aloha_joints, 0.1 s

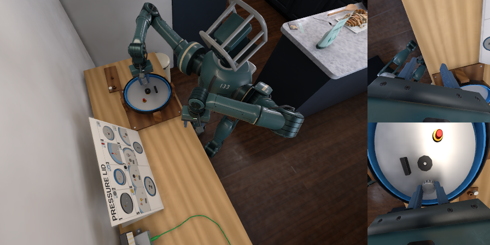R joints -5 117 25 123 -57 90 152, 322 -319 134, 0 0 -100, 93 -38 0, 31. L joints 139 27 -108 102 -47 89 -77, 371 79 194, 0 0 -100, 58 -82 0, 60. Torso joints 259. Base. Camera 685 273 901, -37 -30 -88, -67 74 3
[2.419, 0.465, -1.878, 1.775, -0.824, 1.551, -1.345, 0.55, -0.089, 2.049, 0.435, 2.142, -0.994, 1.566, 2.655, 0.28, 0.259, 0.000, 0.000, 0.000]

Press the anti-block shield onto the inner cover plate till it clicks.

[2.418, 0.465, -1.879, 1.776, -0.824, 1.550, -1.345, 0.55, -0.100, 2.036, 0.414, 2.166, -1.022, 1.539, 2.666, 0.01, 0.259, 0.000, 0.000, 0.000]
